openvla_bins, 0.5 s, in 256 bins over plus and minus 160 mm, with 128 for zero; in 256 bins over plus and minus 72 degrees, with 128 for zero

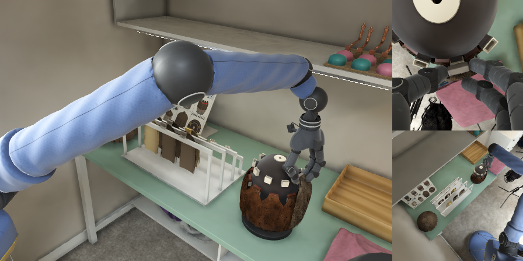R 342 147 990, 3 89 45, 93 -20 32, 24, tips 0 -25 176, 15 25 179, -15 17 176. Base. Camera 850, 5 -88 -47

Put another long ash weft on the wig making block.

128 128 128 128 128 128 59 128 127 128 128 129 128 128 135 129 128 128 128
